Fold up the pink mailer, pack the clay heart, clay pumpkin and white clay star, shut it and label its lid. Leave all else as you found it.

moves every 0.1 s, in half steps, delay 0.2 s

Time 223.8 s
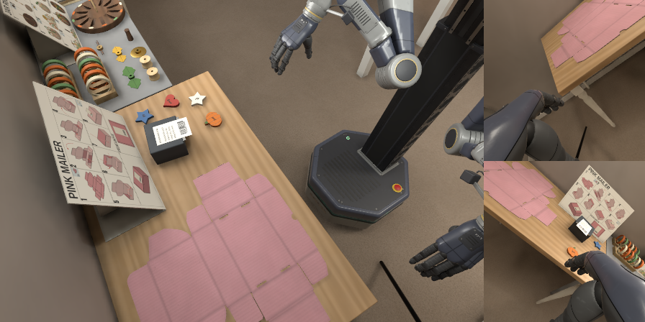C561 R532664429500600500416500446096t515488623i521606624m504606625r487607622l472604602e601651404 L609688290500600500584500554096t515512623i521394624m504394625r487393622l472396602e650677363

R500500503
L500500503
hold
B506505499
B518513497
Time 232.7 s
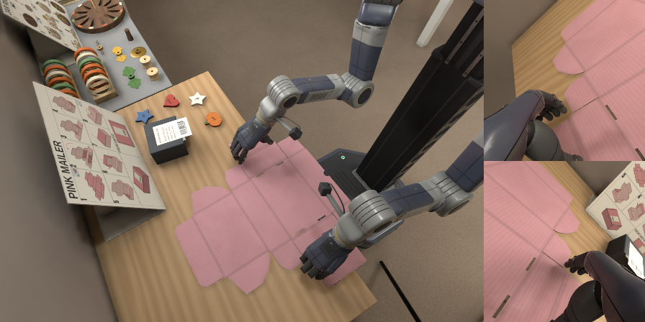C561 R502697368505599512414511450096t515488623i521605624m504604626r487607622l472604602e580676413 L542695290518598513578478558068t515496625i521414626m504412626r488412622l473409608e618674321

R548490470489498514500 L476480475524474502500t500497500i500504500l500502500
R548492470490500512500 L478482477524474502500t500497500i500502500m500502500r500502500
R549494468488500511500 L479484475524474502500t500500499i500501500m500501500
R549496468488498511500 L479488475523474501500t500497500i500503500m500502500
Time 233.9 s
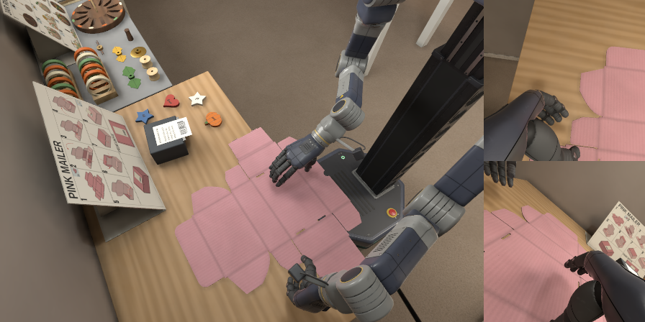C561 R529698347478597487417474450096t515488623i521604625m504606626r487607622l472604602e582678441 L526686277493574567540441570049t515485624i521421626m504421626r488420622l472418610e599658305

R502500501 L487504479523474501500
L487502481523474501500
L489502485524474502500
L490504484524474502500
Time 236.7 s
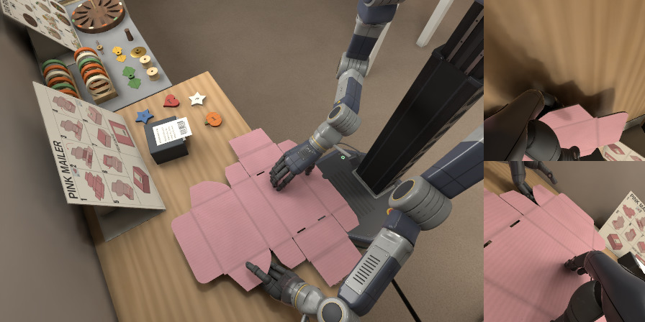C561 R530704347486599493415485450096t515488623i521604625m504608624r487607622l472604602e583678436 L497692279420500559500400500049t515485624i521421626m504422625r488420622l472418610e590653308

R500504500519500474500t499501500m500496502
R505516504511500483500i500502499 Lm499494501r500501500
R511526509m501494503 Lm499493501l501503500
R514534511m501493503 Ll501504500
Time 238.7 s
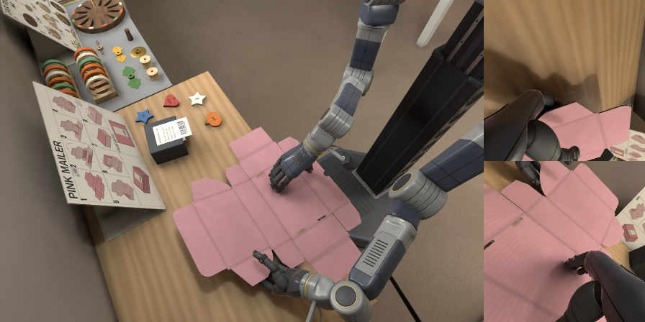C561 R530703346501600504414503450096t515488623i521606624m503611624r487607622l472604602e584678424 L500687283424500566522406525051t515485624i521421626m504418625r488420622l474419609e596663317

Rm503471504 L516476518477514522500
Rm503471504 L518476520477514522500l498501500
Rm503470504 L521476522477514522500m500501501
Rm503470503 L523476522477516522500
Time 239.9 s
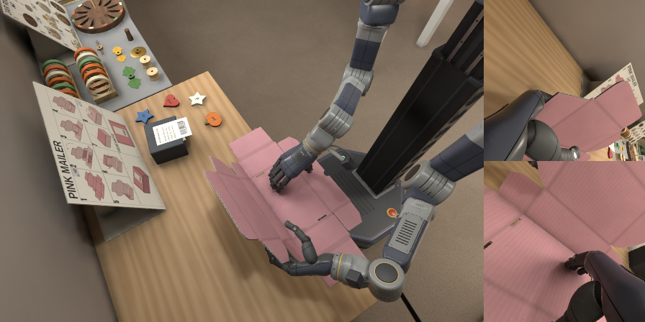C561 R530703346501600504414503450096t515488623i521605624m504609625r487607622l472604602e584678424 L515673295442505582571453553050t515485624i521420626m504420626r488420622l472419610e611674329

Rm501474503 L535500524478506526500i500502500r500499501
L539504525477504528500
Rm501475503 L539506525479504529500
Rm501476503 L541508523480504528500i499503501
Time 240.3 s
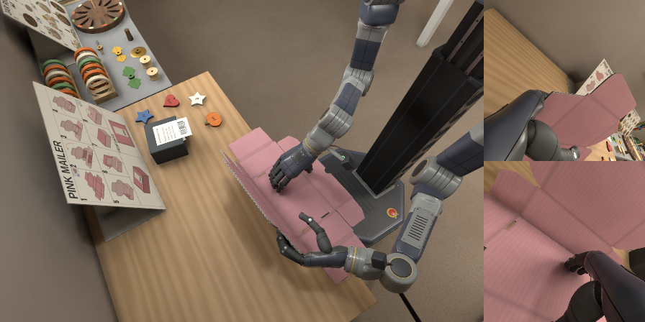C561 R530703346502600504414503450096t515488623i521605624m505604624r487607622l472604602e584678424 L524672301446508584581481555050t515485624i521420625m504421625r488421621l472418609e619676334

Rm501476504 L542510524480504528500
L542514524480504528500m501501500
Rm501477504 L544518525480502528500
L545526527479502529500
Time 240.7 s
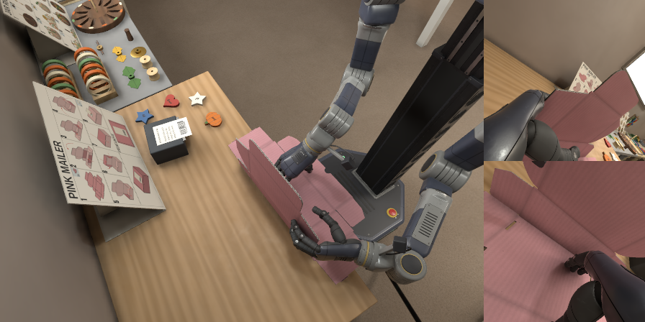C561 R530703346502600504414503450096t515488623i521605624m505604625r487607622l472604602e584678424 L533673306446510583584508554050t515485624i521420626m504421625r488420622l472418609e628678340

Rm501478503 L545534527479502529500m500501500
L536530522484502523500i500502499
Rm501478503 L517516511m499501500
L503506503i501501499
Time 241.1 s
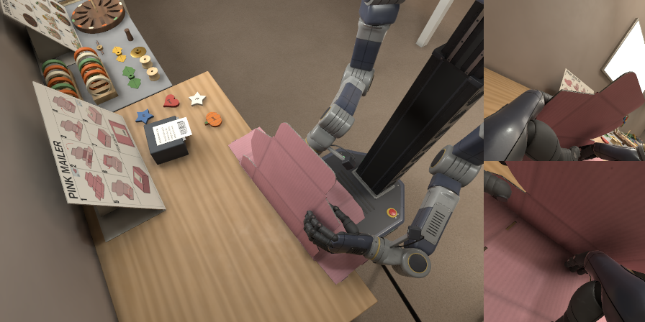C561 R530703346501600504414503449096t515488623i521605624m505605626r487607622l472604602e584678424 L543679312444512582580535549049t515485624i520421626m505421625r488420622l472418609e635678344

Rm501479503
Lr500501499
Rm501480503 L497498497t500504500i500497500m500498500r500498499l500497500
L480488489506498489500t500512500i500487501m499488500r500488499l501492500
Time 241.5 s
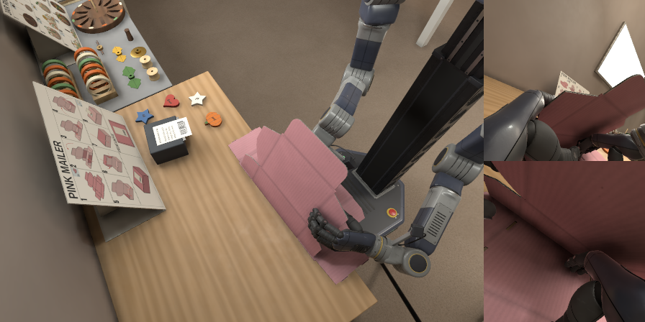C561 R530703346501600504414503449096t515488623i521605624m504605626r487607622l472604602e584678424 L545681314444512582578540547049t515485624i521422625m504420625r488420622l472418609e637678345

L464476478515496476500t500520500i500476500m499480500r500480500l500486497
Rm501481503 L458474476518496471500t500518500i500473497m500470498r500479500l500483494
L459476474518494471500t500516498i499480495m501483499r500488500l500488495
L461478475520492470500i499489495m501494499r500494500l500492496
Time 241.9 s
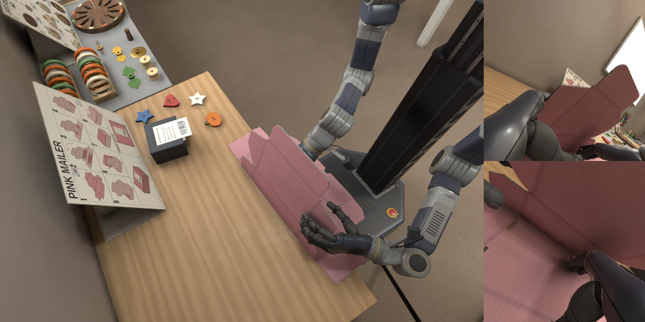C561 R530703346501600504414503449096t515488623i521605624m504605626r487607622l472604602e584678424 L540677310444512582582527551082t515501625i521402626m503405626r488404622l473407608e635678343

Rm501482503 L462482477520494470500m500502501r500496500
L465486476520494472500i500501501l499498499
L467490478520494472500i500504502r500499500
Rm501483503 L468494479520494472500i500509504
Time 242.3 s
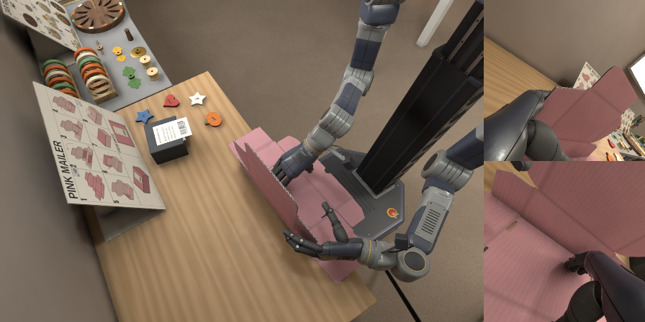C561 R531703346501600504414503449096t515488623i521605624m504605626r487607622l472604602e584678424 L532673305444512582583504556096t515512623i521387620m504393625r487394621l473396603e628678340

L470496480520496472500i500508503
Rm502483503 L470498480521496471500i500507502
L471502479521496471500i500505502
Rm502483503 L471504476520494472500i501505501
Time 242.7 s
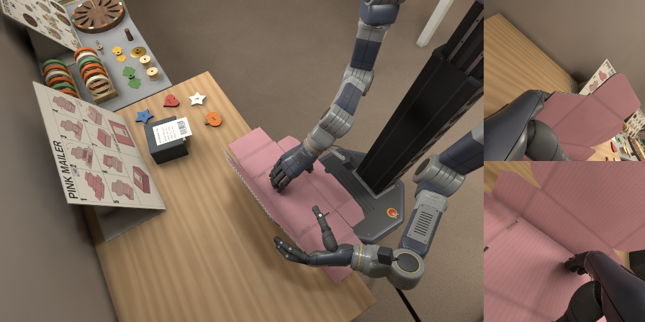C561 R531703346501600504414503449096t515488623i521605624m504605625r487607622l472604602e584678424 L524672300443511582578474557096t515513623i520396624m504393626r487393621l472396602e621677335

Rm502484503 L469506475518494471500i501499500
L473510473518494471500i500496499
L480514471517494473500i500494499
L496520461513494477500
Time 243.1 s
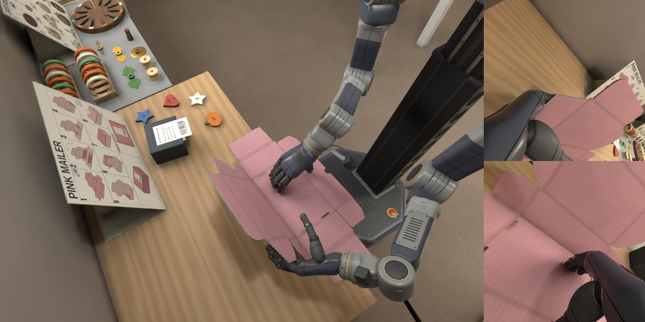C561 R531703346502600504414503449096t515488623i521605624m504605625r487607622l472604602e584678424 L519672295443510581569452555096t515512623i521400626m504393626r487393621l472396602e612674329

Rm501485503 L509522451510494482500
L511516465505496488500
Rm501485504 L505504488501498496500
L500500500
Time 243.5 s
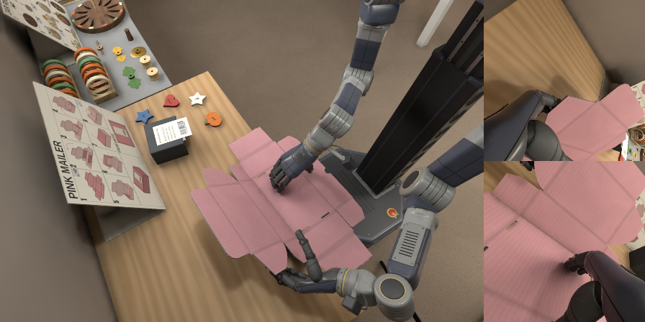C561 R531703346502600504414503449096t515488623i521605624m504605625r487607622l472604602e584678424 L518677285441512580555434551096t515512623i521396625m504393626r487393621l472396602e606670323

hold
Rm502485504
hold
Rm502485504
L497502500
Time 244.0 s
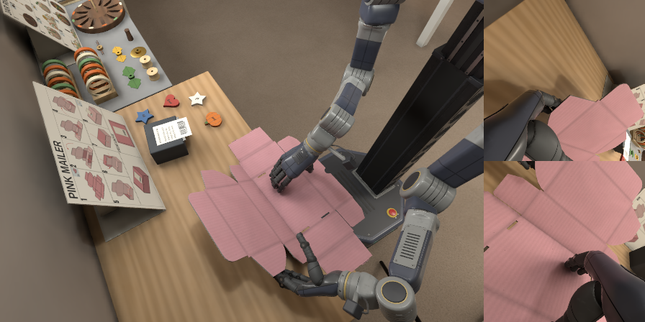C561 R531703346502600504414503449096t515488623i521605624m504606625r487607622l472604602e584678424 L518677285440512579554434551096t515512623i521396625m504393626r487393621l472396602e606670322

hold
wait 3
L515512504502494494500
L532526508506488487500
Rm502486504 L538532510507488485500
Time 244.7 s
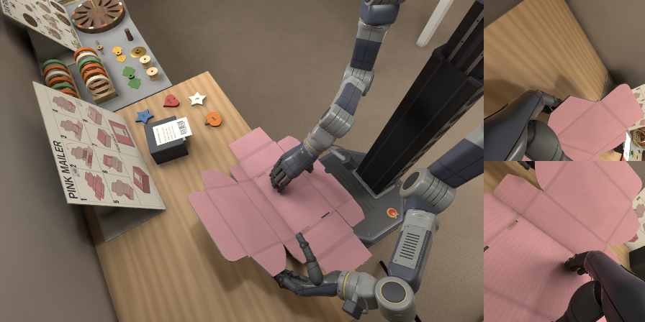C561 R531703346502600504414503449096t515488623i521605624m504606625r487607622l472604602e584678424 L518677285440512579555434551096t515512623i521396625m504393626r487393621l472396602e606670322

L538532513504488485500
L542532524498492490500
L546526535490496497500
L542504537489500501500
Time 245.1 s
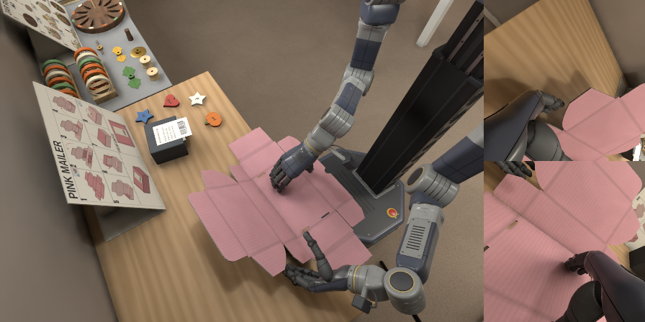C561 R531703346502600504414503449096t515488623i521605624m504606625r487607622l472604602e584678424 L525684287435516574542427553096t515512623i521396625m504393626r487393621l472396602e612674327

L536482532492504504500
L529474534495508506500
L522472539495510506500i500498499
Rm501486505 L509476543494510508500
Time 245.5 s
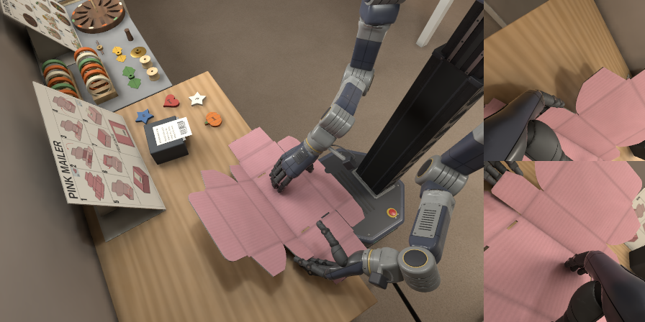C561 R531703346502600504414503449096t515488623i521605624m504607625r487607622l472604602e584678424 L534686293434521572541430558096t515512623i521396625m504393626r488393621l472396602e623677335

L494480545495510509500
L482490544495508509500i500497499m501502499
L470498546495506506500
L463506539496502505500m501502500
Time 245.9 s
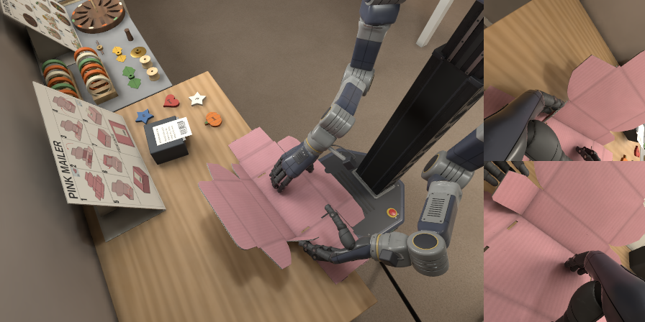C561 R531703346502600504414503449096t515488623i521605624m504606626r487607622l472604602e584678424 L538680302437521575548435559096t515512623i521396625m504393625r487393621l472396602e628678339

Rm502486503 L456514531i500499500
L455524523500496500500m500502501
L457528514500494500500
Rm502486503 L474522507
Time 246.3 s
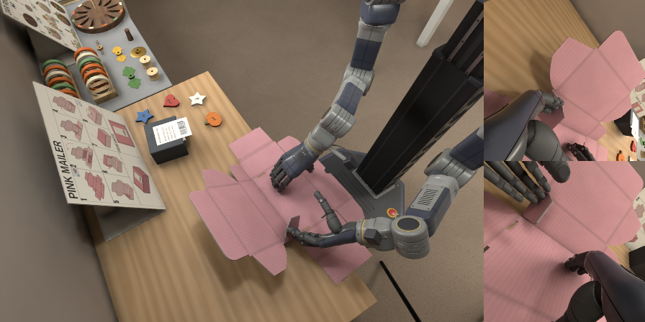C561 R531703346501600504414503449096t515488623i521605624m504607626r487607622l472604602e584678424 L532680311438521576553440560096t515512623i521393624m504394625r488393621l472396602e630678340

Lm500499500
hold
hold
hold
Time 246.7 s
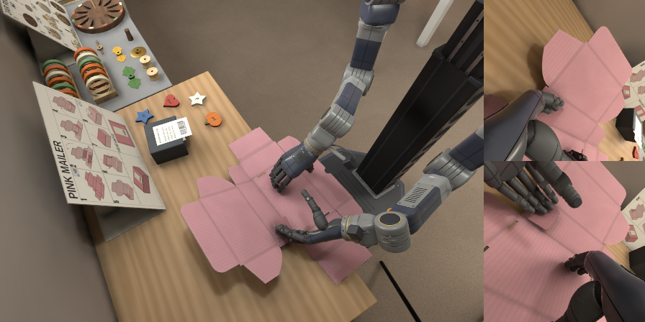C561 R531703346501600504414503449096t515488623i521605624m504606625r487607622l472604602e584678424 L525684314437521574552440561096t515512623i521394624m504395625r488394621l472396602e630678340

Lr500499500
L497502497
hold
hold
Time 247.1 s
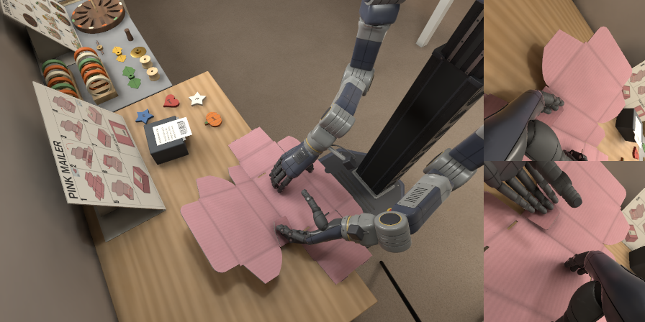C561 R531703346502600504414503449096t515488623i521605624m504606625r487607622l472604602e584678424 L525684314436521574551440561096t515512623i521394624m504394625r488394622l472396602e630678340

Rm501486503
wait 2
L515484489r499498500
L529470477
L532476467
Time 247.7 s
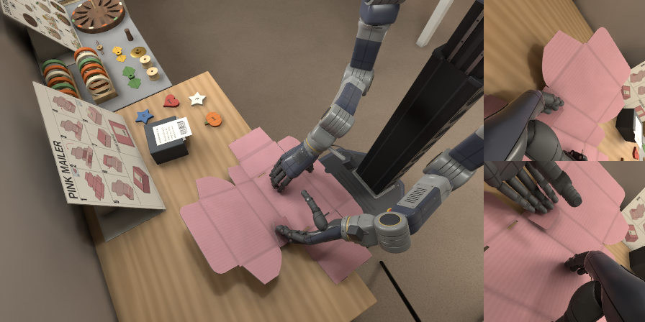C561 R531703346502600504414503449096t515488623i521605624m504606625r487607622l472604602e584678424 L525684313437521574552440561096t515512623i521394624m504394625r488394622l472396602e630678340

L531488459
L535494451r501501500
L542500452499500502500
L565506478495500509500
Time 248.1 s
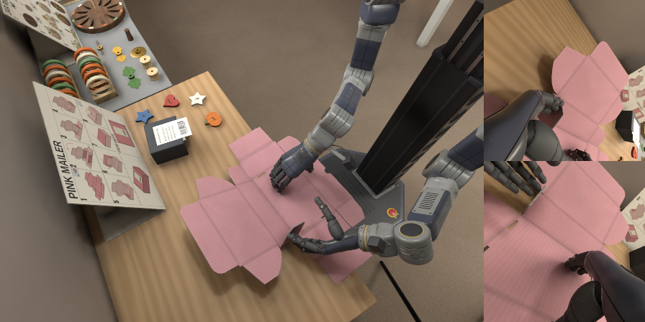C561 R531703346502600504414503449096t515488623i521605624m504606625r487607622l472604602e584678424 L533679305436521574551440561096t515512623i521394624m504394625r487392622l472396602e629678340

R507536511512498482500 L587512507489500517500
R504530511520496472500m502487504 L599514521486500520500
R500524510527492460500e499486422 L598514526486500520500
R495520509530492454500e494478410 L594516528487500523500
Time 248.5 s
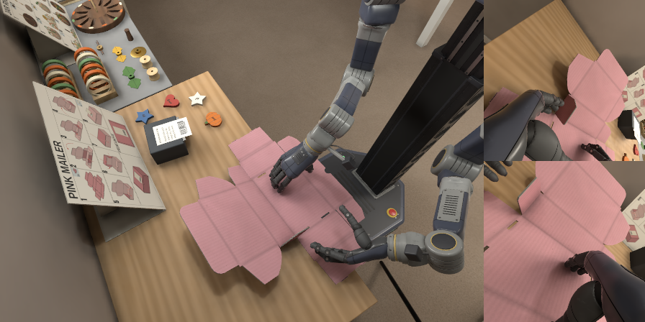C561 R531703346503600506414505449096t515488623i521605624m504606625r487607622l472604602e584678423 L549680302434520573556448565096t515512623i521394624m504394625r488393622l472396602e636678344

R496520507530492454500e484474409 L590520529488500521500
R498520506530496454500m501488505 L587522535489500520500
R499520504531500453500 L586522540493500518500
R501520506532500454500m501492504 L585530541497498516500
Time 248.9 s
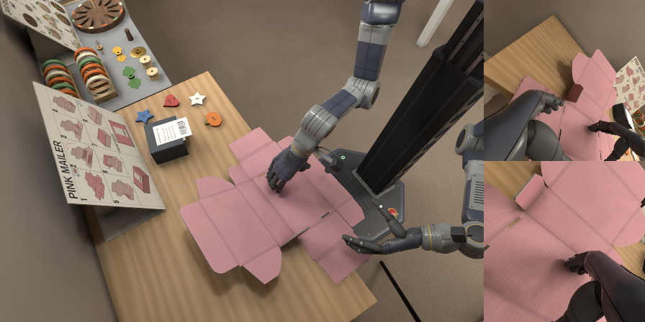C561 R528699346523595520420530447096t515488623i521605624m504603625r487607622l472604602e583674407 L570684308431517570562465570096t515512623i521394624m504394625r488393622l472396602e654674359

R502520507532500454500m501494504 L581540543500498513500
R499522507531500456500m501499502 L565552538502498510500
R498524506530500457500m499508498 L546564530504498508500
R502528510524500468500i501498501m499510496 L523580522
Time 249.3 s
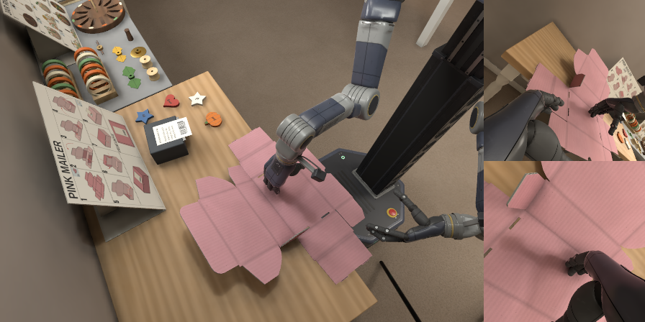C561 R527696344541586531428552453096t515488623i520607623m505596629r487607622l472604602e576666390 L587690316428511569564473572096t515512623i521394624m504394625r488393622l472396602e663666373

L505586522
R514532517i502500500m499505498 L483564543500502500500
Ri502502499m499505498 L464534563e517482517
Rm499505499 L452512574e535472521
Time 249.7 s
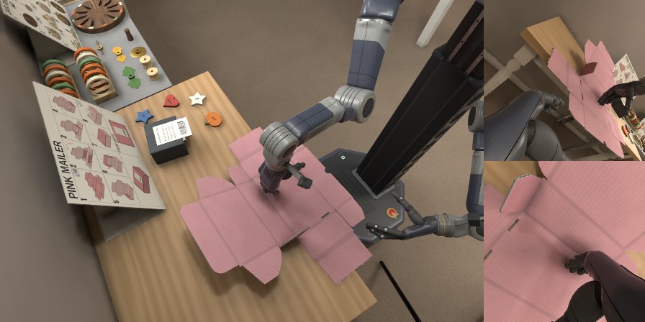C561 R525695343552577537436564458096t515488623i520603625m504603626r487607622l472604602e569660384 L593708323427507568565474572096t515512623i521394624m504394625r488393622l472396602e662665374

R516532518i503500500m499505499 L447502578e532470524
Rm500505499 L445496579e522472523
Ri503498501m499506499 L448490573e523472519
Ri502496501 L465472552498496499500e523468522
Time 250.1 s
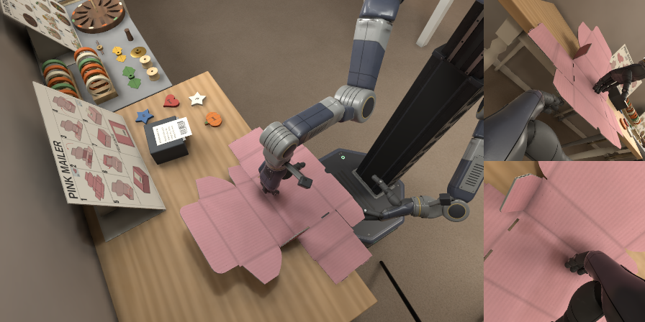C561 R525695343552577537436564458096t515488623i520604624m504604625r487607622l472604602e569660384 L582710340428507569565474571096t515512623i521394624m504394625r488393622l472396602e667660378

Ri502495502m499506500 L483454527500492497500e530464520
Ri502493502m499507500 L488444508501494496500e534468509
Ri502492502 L483440496502498491500
Ri502491502m499508499 L473440486505500488500
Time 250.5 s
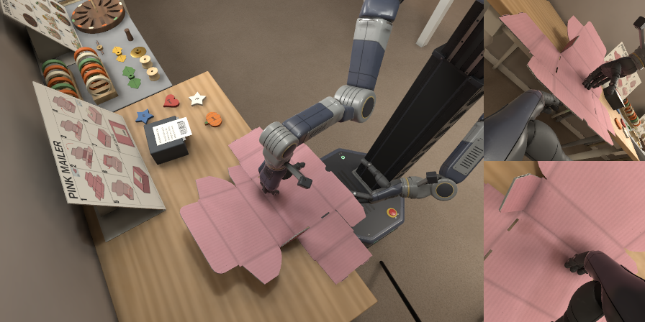C561 R525695343552577537436564458096t515488623i521604624m504604625r487607622l472604602e569660384 L576703349425508566562473574096t515512623i520394624m504394625r488393622l472396602e673653383

R516530515513498485500i500498501m499510500 L465442479508500484500i503500500
Ri499507499m499511500 L461452475512498482500i504500500
Ri499509498m499512500 L456460475515496481500i504499500
Ri499508497m499512500r500501500 L456468475520496482500i505498500
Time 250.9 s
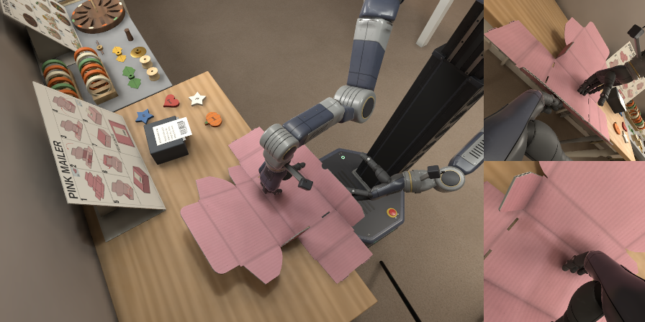C561 R525695343552576539436565459096t515488623i522597627m504603624r487606621l472604602e569660384 L570692346426513566557461572096t515512623i517395624m504394625r488393622l472396602e679651380

Ri499509497m499512500 L458476473524496481500
Ri499510496m499512500 L459482474523496478500i506496499
Ri499510496m499513500 L462486474525494476500i506496498
Ri499511496r501500500 L465492474525494476500
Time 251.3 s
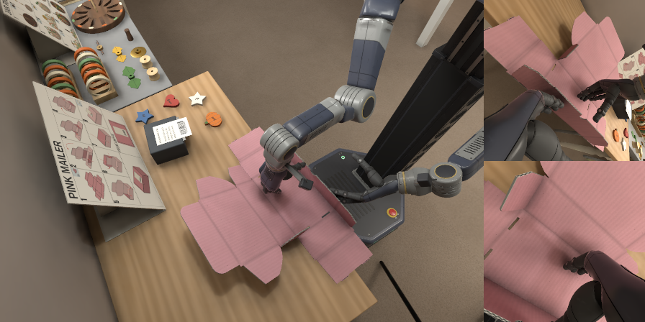C561 R525695343552576539436565459096t515488623i521600626m504604624r487607621l472604602e569660383 L563686341426513566549444567096t515512623i519397625m504394625r488393622l472396602e676658373

Ri500512495m500514500 L466496472525494476500i504495498
Ri500513495 L466500472525494476500i504493497
Rm500514500 L468506473525496476500
Ri500513495 L468510473526496478500i502491496
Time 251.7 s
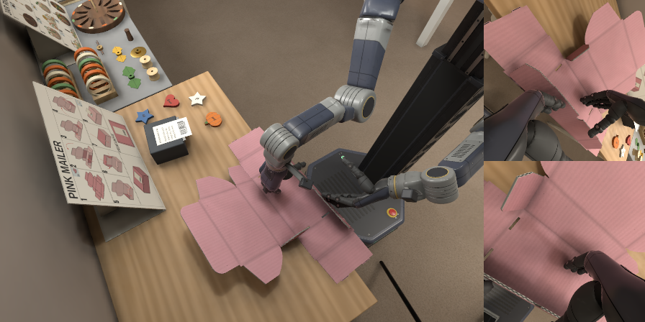C561 R525695343552576539437565458096t515488623i521602625m503605624r488607621l472604602e569660383 L555683336425513565533423554096t515512623i522399626m504394625r488393622l472396602e664668366

Rm500513500 L466516472526494478500i502490496
Ri500513495 L466524472526494475500i502489496
L466532472525496476500i502488495
L471530482514498486500i502484494m500494499
